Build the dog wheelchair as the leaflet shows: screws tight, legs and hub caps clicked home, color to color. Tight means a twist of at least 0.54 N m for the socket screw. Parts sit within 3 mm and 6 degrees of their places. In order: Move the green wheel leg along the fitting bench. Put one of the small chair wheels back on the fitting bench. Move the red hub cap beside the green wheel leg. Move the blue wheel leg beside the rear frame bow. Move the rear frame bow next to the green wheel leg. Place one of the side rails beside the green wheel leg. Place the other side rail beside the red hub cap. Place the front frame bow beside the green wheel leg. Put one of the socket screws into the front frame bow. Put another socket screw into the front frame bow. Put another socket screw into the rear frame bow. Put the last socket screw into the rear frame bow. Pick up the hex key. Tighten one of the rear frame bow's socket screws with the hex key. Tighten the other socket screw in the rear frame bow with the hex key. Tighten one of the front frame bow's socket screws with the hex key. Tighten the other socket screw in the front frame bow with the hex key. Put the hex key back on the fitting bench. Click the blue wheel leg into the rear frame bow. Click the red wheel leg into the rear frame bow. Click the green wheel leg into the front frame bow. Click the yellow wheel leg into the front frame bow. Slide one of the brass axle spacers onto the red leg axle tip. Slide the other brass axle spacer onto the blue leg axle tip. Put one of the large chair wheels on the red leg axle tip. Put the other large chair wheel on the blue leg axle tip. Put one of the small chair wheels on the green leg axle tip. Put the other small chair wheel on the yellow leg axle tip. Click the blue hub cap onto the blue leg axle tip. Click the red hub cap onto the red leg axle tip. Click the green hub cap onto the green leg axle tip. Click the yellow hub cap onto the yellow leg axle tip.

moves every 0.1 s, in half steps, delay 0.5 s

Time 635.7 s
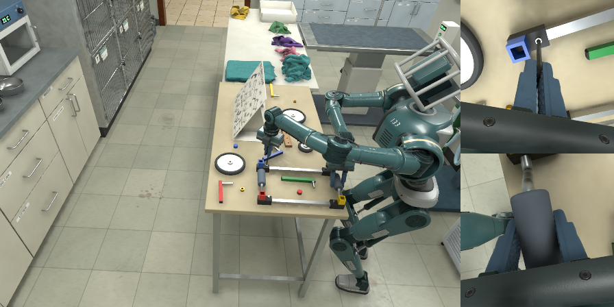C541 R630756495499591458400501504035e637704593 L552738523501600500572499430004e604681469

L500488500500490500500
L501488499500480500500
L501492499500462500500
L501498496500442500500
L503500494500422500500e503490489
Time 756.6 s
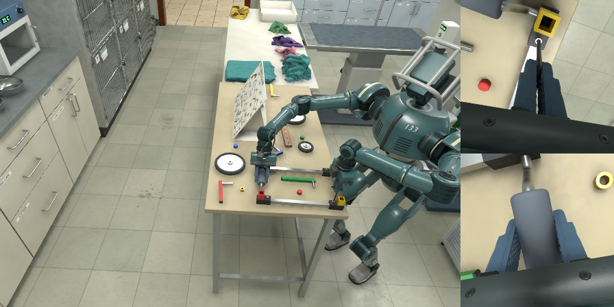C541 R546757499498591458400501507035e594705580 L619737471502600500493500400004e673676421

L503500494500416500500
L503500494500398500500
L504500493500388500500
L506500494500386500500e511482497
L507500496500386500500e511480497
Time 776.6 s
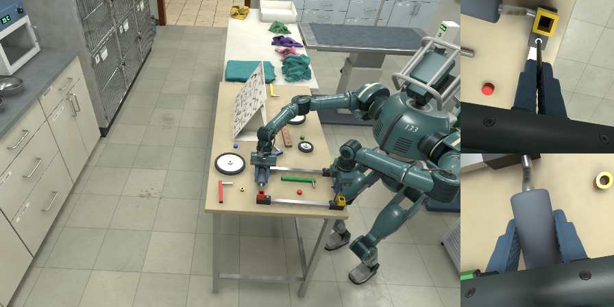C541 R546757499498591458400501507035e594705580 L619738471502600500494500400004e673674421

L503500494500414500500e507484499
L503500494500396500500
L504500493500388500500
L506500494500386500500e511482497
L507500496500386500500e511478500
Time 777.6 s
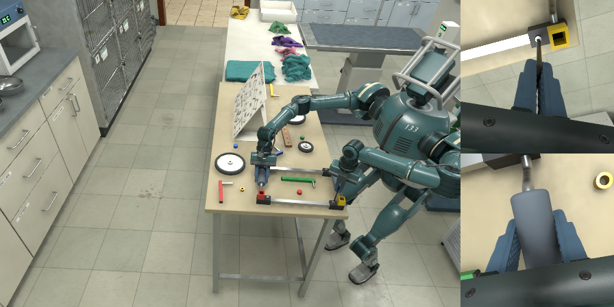C541 R546757499498591458400501507035e594705580 L620736469501600501595500468004e676668421

L506500506500386500500e503474511
L504500507500386500500e503474514
L503500509500386500500e501470518
L501498507500386500500
L500498508500388500500
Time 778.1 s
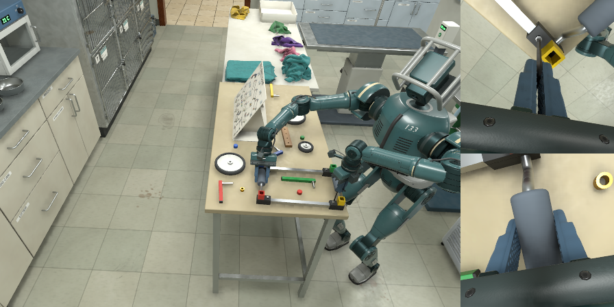C541 R546757499498591458400501507035e594705580 L622736469500600501567500574004e678662422

L500500508500388500500
L496500507500388500500
L494500506500386500500e495468532
L493500504500386500500e495468535
L493500504500386500500e495470535
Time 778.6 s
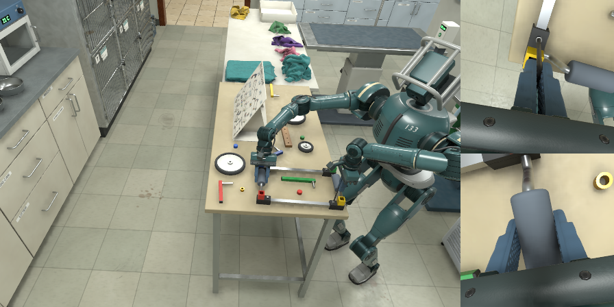C541 R546757499498591458400501507035e594705580 L623736471499600500478500598004e678655427

L491500503501386499500e497472534
L493500501501388499500
L493500498500396500500
L493502498500412500500
L496502499500446500500
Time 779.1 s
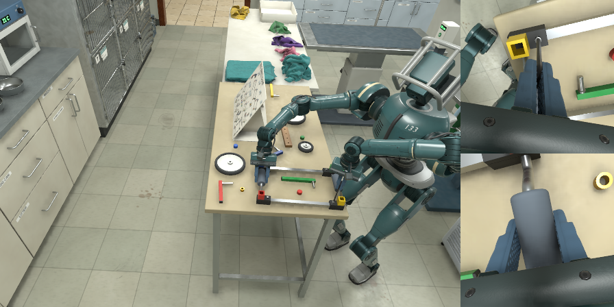C541 R546757499498591458400501507035e594705580 L621736473500600498404500529004e677647435

L500502500500480500500
L500500500
hold
hold
L500502500
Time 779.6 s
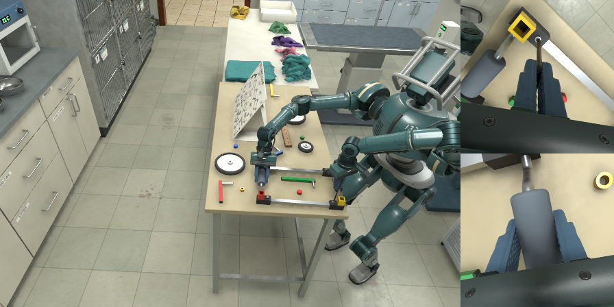C541 R546757499498591458400501507035e594705580 L619736473501600499414500449004e676642443

L500504500
L501508501
L501510501500506500500
L501506501500528500500
L504504501500556500500
L507502502500584500500
L507502502500604500500
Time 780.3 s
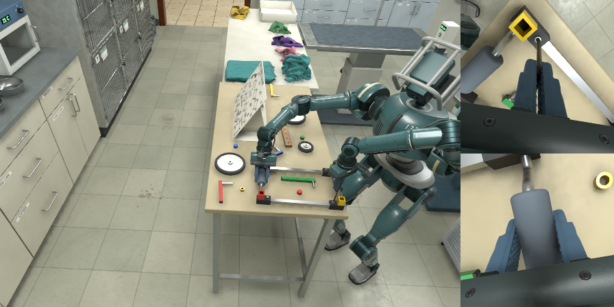C541 R546757499498591458400501507035e594705580 L619737473501600499415500447004e676642443

L507502499500610500500
L507502496500612500500
L507502496500614500500
L506502494501612499500
L504502493501612499500e505528470
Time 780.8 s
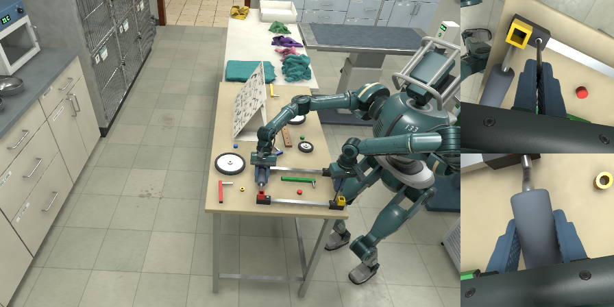C541 R546757499498591458400501507035e594705580 L621738473500600498400500504004e676646438

L504502493500612500500e506526475
L502502493500612500500e505526476
L500502492500614500500
L499502493501614499500
L496502493500614500500
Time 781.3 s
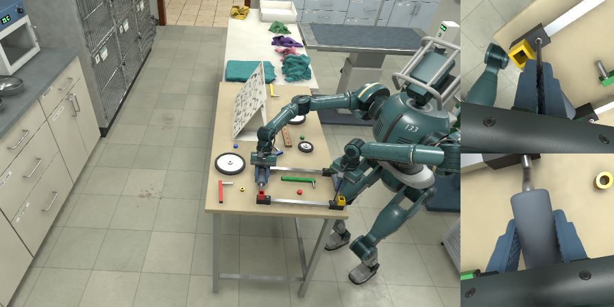C541 R546757499498591458400501507035e594705580 L622738472499600499453500589004e677654429

L496502493500610500500e499524487
L494502494500612500500e499520490
L493502496500612500500e496522493
L492502497500612500500e494524494
L492502500500612500500e493522496
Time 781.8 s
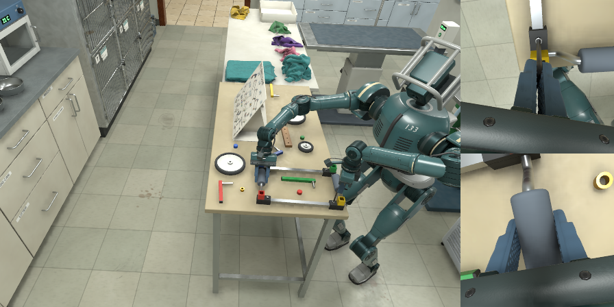C541 R546757499498591458400501507035e594705580 L622738470499600500553500585004e678662423

L493502501500614500500
L491502503500612500500
L493502504500612500500
L494502506500612500500e490512504
L496502507500612500500e490512504
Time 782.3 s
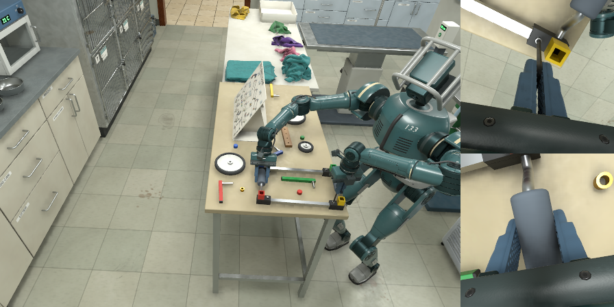C541 R546757499498591458400501507035e594705580 L621738469500600501600500496004e677667421

L497502506500604500500e491512503
L497502506500588500500
L499496504500548500500
L500492500500510500500
L500488500500490500500
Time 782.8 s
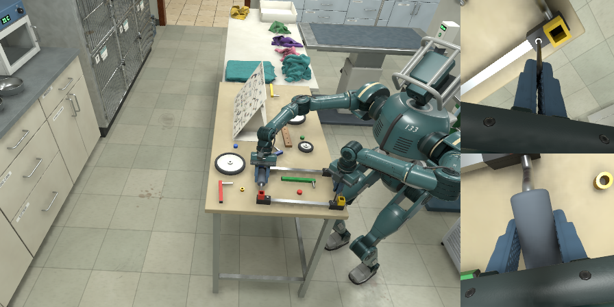C541 R546757499498591458400501507035e594705580 L619738470501600500546500411004e674672421

L500488500500480500500
L500492497500464500500
L501498496500444500500
L503500494500422500500e506488500
L503500494500406500500
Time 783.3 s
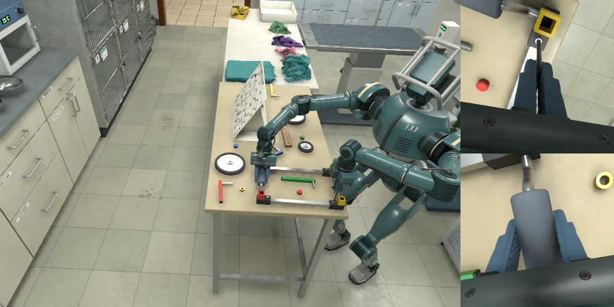C541 R546757499498591458400501507035e594705580 L619737471502600500514500401004e674673421

L506500494500396500500
L507500496500396500500e508482500
L507500496500396500500e508476503
L506500497500394500500e508478503
L507500499501394499500
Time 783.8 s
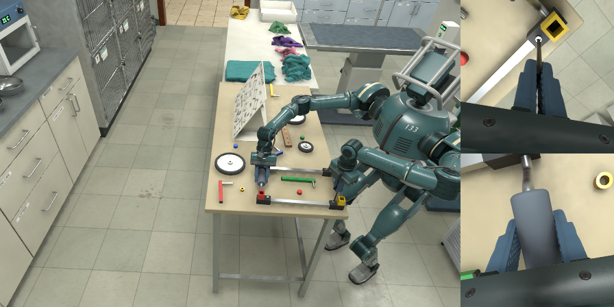C541 R546757499498591458400501507035e594705580 L619736470501600501565500424004e675670421

L507500502500396500500
L506500503500404500500
L506504503500418500500e503480509
L504504501500452500500
hold
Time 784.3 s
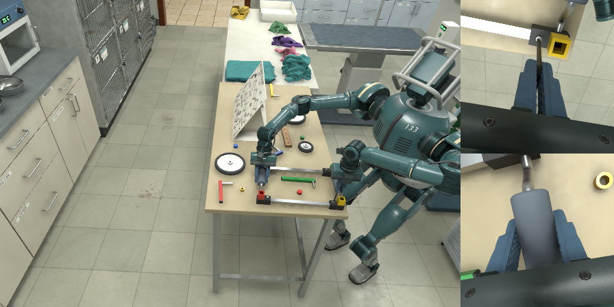C541 R546757499498591458400501507035e594705580 L621736469500600501599499512004e677666421

L500500500500498500500
hold
hold
hold
L500502500
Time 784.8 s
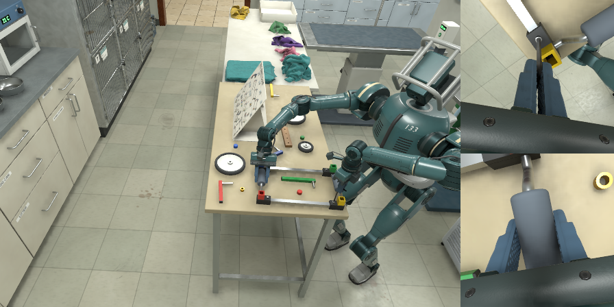C541 R546757499498591458400501507035e594705580 L622737469500600501576500565004e678662423

L500506500
L500510500
L500508500500510500500
L499504499500520500500
L499502499500516500500
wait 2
L500502500500510500500
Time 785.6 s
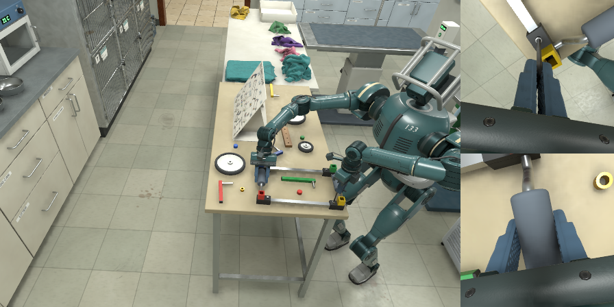C541 R546757499498591458400501507035e594705580 L622738469499600501578500562004e678663422

L500502500500520500500
L499502499500528500500
L499502499500534500500
L497502500500538500500
L497502500500538500500
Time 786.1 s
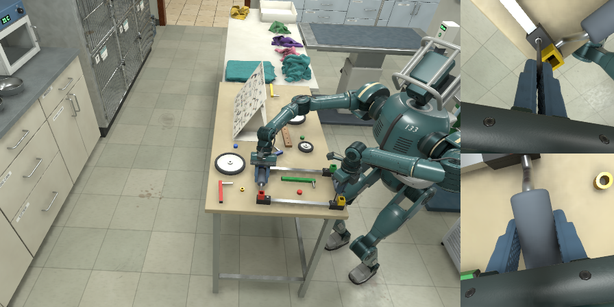C541 R546757499498591458400501507035e594705580 L622738469500600501583500556004e678664422

L497502500501538499500
L497502500500538500500
L497502500500538500500e497500503
L497502500500536500500
L497502500500536500500
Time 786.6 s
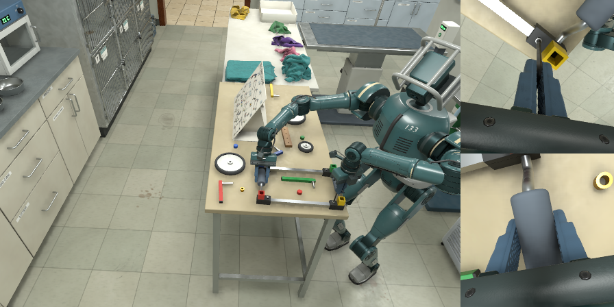C541 R546757499498591458400501507035e594705580 L622738469500600501596500529004e677666421

L497502500500538500500
L499502501500538500500
L499502501500538500500
L499502501500538500500
L500500500500496500500
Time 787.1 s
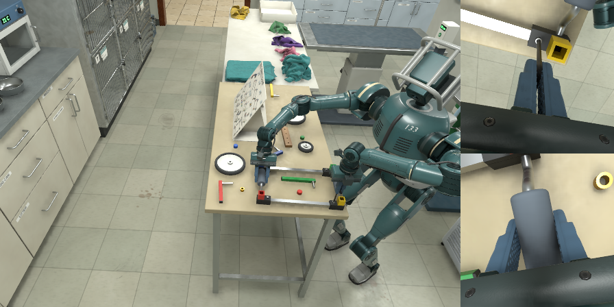C541 R546757499498591458400501507035e594705580 L621738469500600501600500495004e677667421

hold
L500500500500492500500
hold
hold
L500502500500510500500
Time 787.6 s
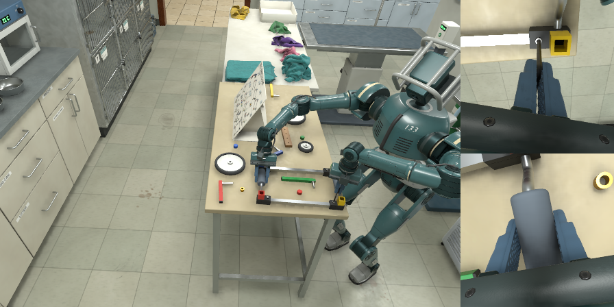C541 R546757499498591458400501507035e594705580 L620738469501600501594500465004e676669421

L499502501500518500500
L499502501500522500500
L497502500500522500500
L499502501500524500500
L499502501500524500500
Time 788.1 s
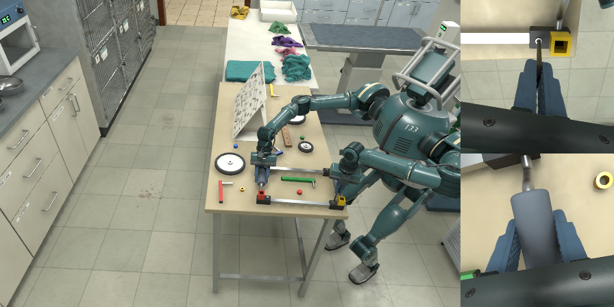C541 R546757499498591458400501507035e594705580 L620738469500600501595500470004e676669421

L499502501500526500500
L499502501500524500500
L500502500500518500500
hold
hold
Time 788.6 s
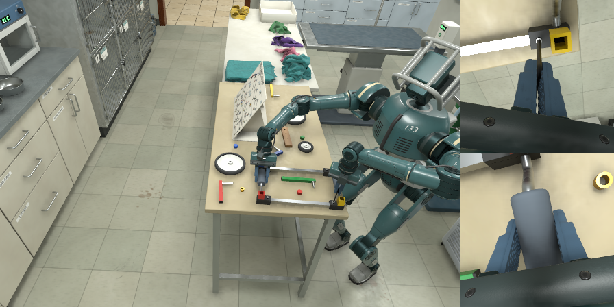C541 R546757499498591458400501507035e594705580 L620738469500600501587500451005e676670421

L501502501500498497500
L501502501500490497500
L503502500499482499500e500492503
L503502500500476500500
L501502499500476500500
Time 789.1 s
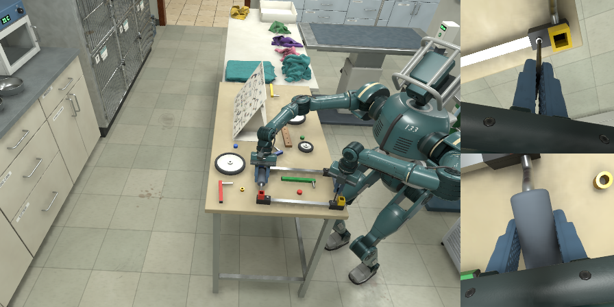C541 R546757499498591458400501507035e594705580 L620738469500600501583501445006e676671420

L501502499501478499500
L501496499501482499500
L500490500500486500500
L500486500500488500500
L500486500500486500500
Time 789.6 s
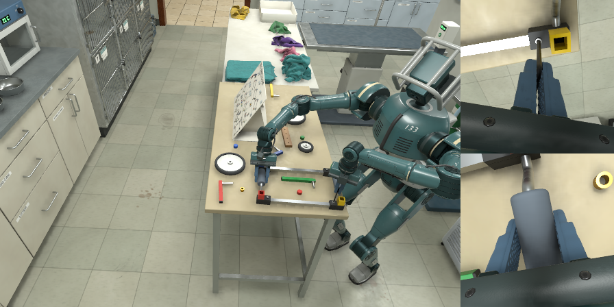C541 R546757499498591458400501507035e594705580 L620738469500600501592500460004e676669421

L500488500500484500500
L500486500500484500500
L501476499500490500500
L501468499
L500478500
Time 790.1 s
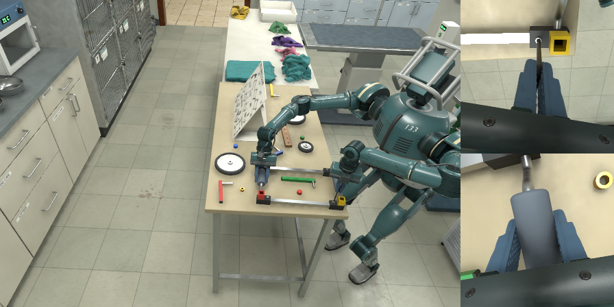C541 R546757499498591458400501507035e594705580 L620736469500600501596500473004e677668421

hold
hold
L500500500
hold
hold
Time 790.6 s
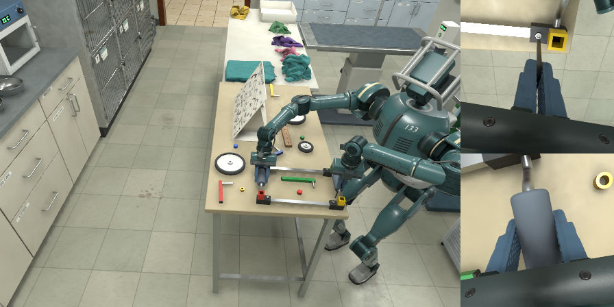C541 R546757499498591458400501507035e594705580 L620730469500600502598500481004e678665421

R501500499500498500500
R504500499
R504500499500496500500
R503500497
R503500497
R503500497500498500500
R504500499500496500500
hold
R504500499
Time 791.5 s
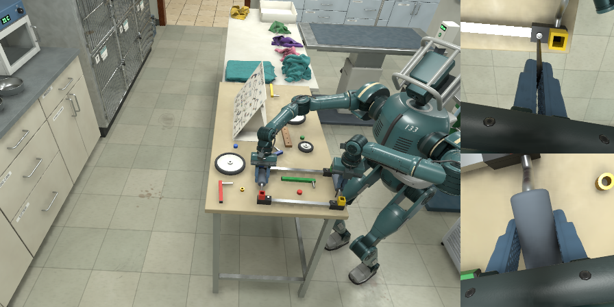C541 R546757498498591458400501506035e594705580 L620730469500600501598500481004e678665421

R503500497500498500500
hold
R501500499500498500500
hold
hold
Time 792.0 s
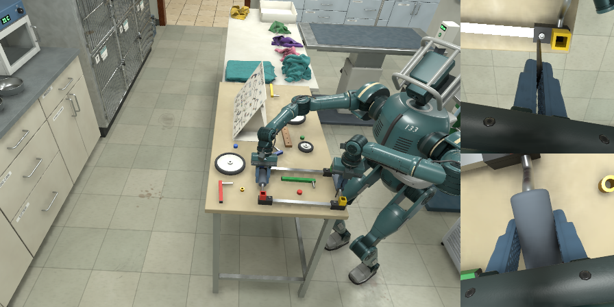C541 R547757498499591458400501504035e594705580 L620730469500600501598500481004e678665421

hold
L500498500504492499500e503496500
L500496497509482497500
L499496496513472496500
R501500501500498500510 L499496496518462493500
R501500501500498500508 L500494494523456492500
R500500500500500500519 L499492493524452490500
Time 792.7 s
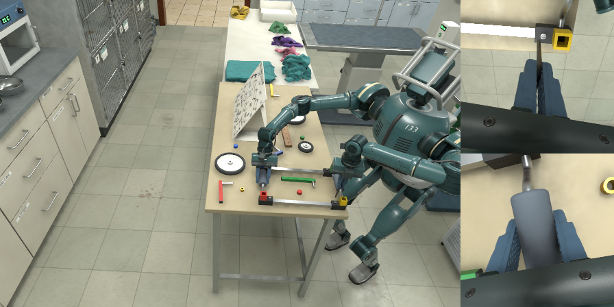C541 R547757498499591458400501503035e594705580 L620730469500600502598500481004e678665421

L499492493523450486500
R499496501500500500513 L497492494524450485500e517508486
R500480511 L497490494523452483500
R501460518 L499490493521452482500
R510446519 L499490493523452481500
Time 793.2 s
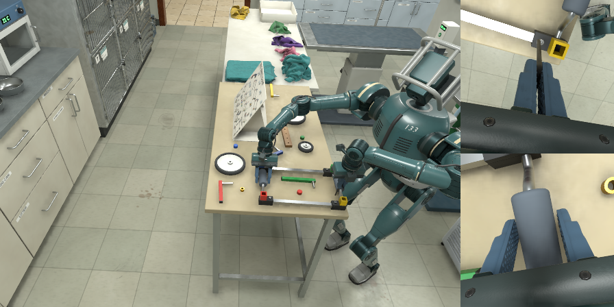C541 R548757498500591458400501502043e594705580 L620729468503598518599495514004e682668417

R524444513497500500493 L497490491523452481500
R555446494492498500500 L496490493523452478500
R589452474489498500491 L497490494523454475500
R609454460487498498500 L499490493522456473500
R617452456484496498493 L497490491522456473500
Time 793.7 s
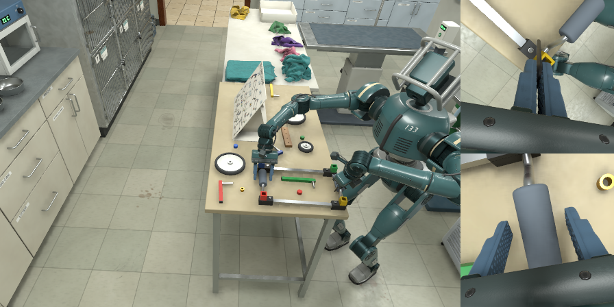C541 R548751500499591458400501503059e593702583 L620726466504592540580473553004e686671413

R621452455484496498500 L496490493520456472500e514504492
R619454456484496498494 L494490491522458471500e513502493
R618452455484496498500 L496490493519464473500
R618454455484496498494 L497494494517468478500
R611456459487496498500 L497494494512476483500
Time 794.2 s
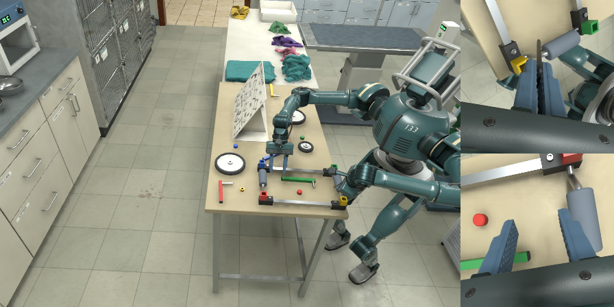C541 R568737495500587450400501501041e594700592 L619724464501580560543446572004e691675410

R599460465487496498500 L499496496509484489500
R577470473490498498500
R553480480493498498500 L500500500501498499500
R526488489
R509496497497500500497
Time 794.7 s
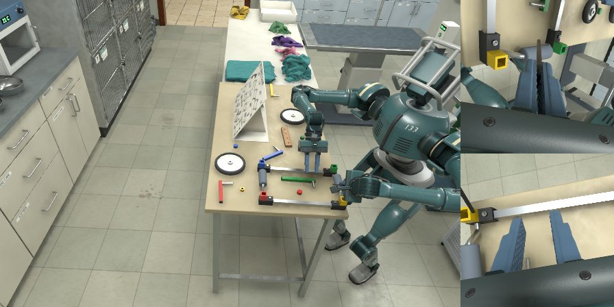C541 R600724484502579439400501498026e593697589 L618721462495569572502428569004e694676408

hold
R499502501
hold
hold
hold
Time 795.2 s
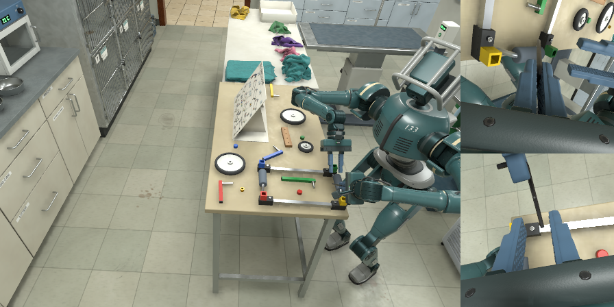C541 R616718478503574433400501496023e593696584 L618721462494567574496426567004e694676408

B497499499
B490495494
B479491488
B467486482
B457482476
B449479472
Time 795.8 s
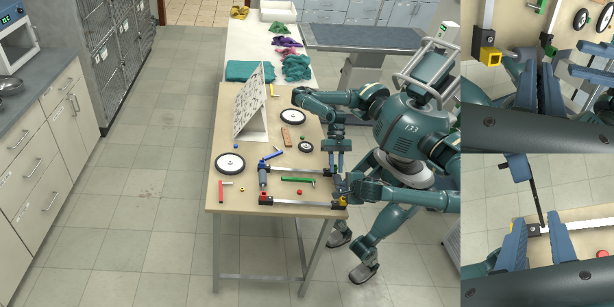C541 R616718478503574433400502496023e593696584 L618721462494567574496426567004e694676408

B444477469
B441476468
B441475468
B443476468
B447478470
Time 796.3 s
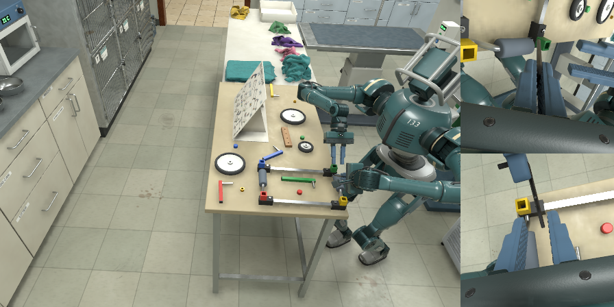C541 R623718497499574433400502503023e610696608 L624721481499567574500426567004e698676425

B453481474
B460483478
B471487484
B482492490
hold
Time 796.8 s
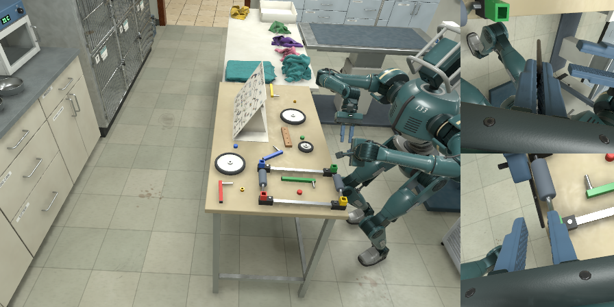C541 R642718534491574434401501515023e642696645 L642721517508567574508426567004e708676452

hold
hold
hold
hold
hold
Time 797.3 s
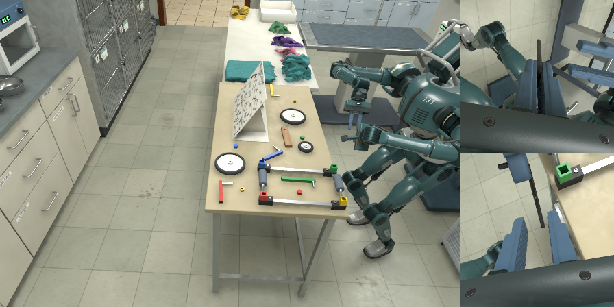C541 R654718552487574434402501521023e658696660 L652721536513567573512426566004e713676464

hold
R497514486
R495528474
R495532472
R495528474
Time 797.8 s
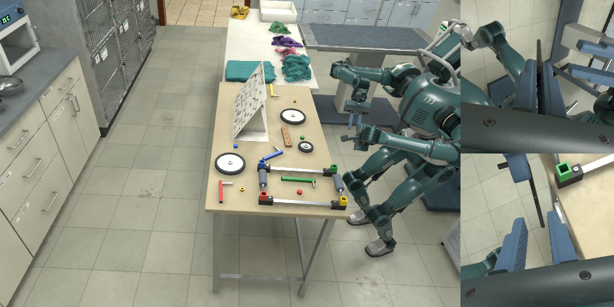C541 R654718551487574434402502521023e658696659 L652721535512567573512426566004e713676463

R495526477
R495524480
R499514487
hold
R500500500
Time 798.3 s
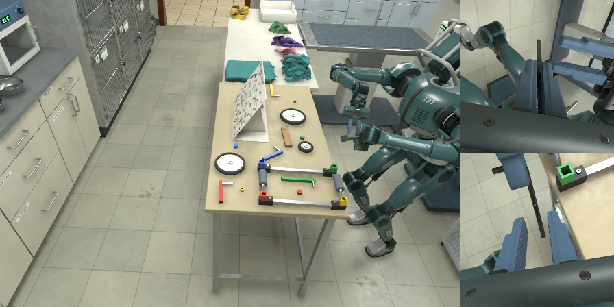C541 R653724546487574434402502521023e656699655 L652721535513567573512426566004e713676463

R500500500500500500477
hold
hold
hold
hold
hold
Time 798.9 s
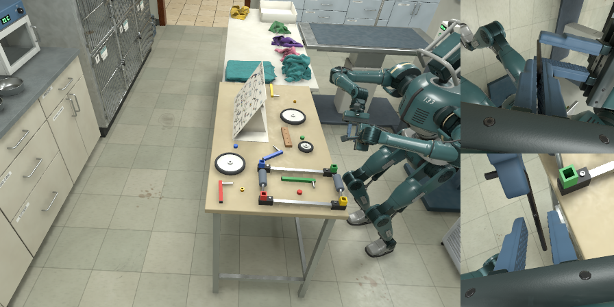C541 R652727543487574434402501521023e656701652 L652721535513567573512426566004e713676463

hold
hold
L500500500500500500510
L500500500500500500509
hold
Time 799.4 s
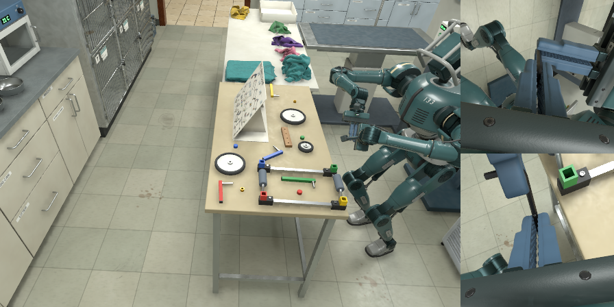C541 R652727543487574434402501521005e656701652 L652721535513567573512426566004e713676464

hold
L499500499500498500511
L499496496
L497486486
L495470469
L493464459
L493466462
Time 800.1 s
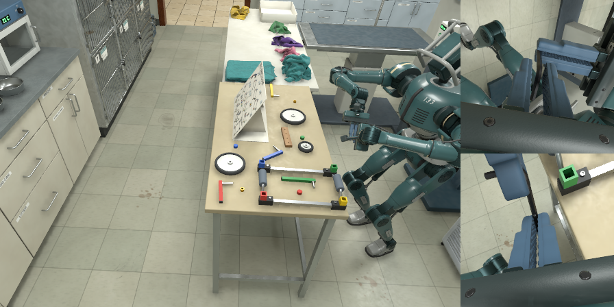C541 R652727543487574434402502521005e656701652 L652721535513567573512426566013e713676463

R496502513501506496500 L496476476
R488506534504518490500 L497488489
R481510561507532485500
R475514586513544479500
R469518606514554475500
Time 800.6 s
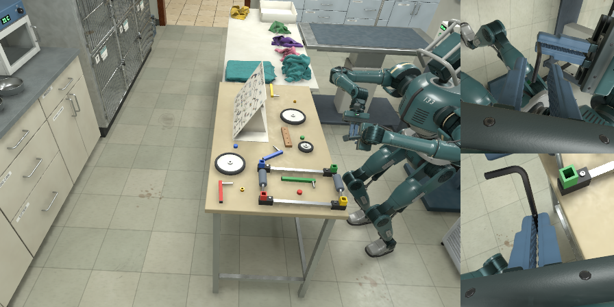C541 R652727543487575435402502521005e656701652 L651713527512567573512426566024e715674462

R466518617515560472500e526486567
R467520618512562472500e532486570
R466520620512564472500
R467520618510566473500
R467518618510568476500
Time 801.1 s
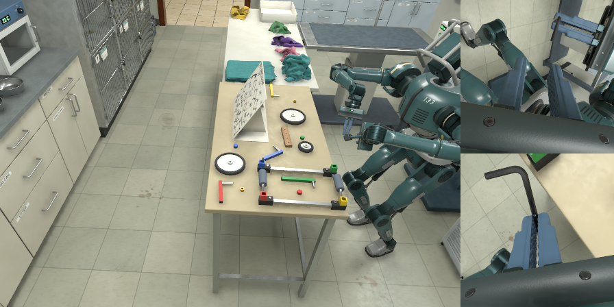C541 R646730561480582447416513552005e659700664 L650712526512567573512426566024e715674462

R467518618507568479500
R469518617506566480500
R469518617505568479500
R470516613503568480500
R472516614503568483500e539490537
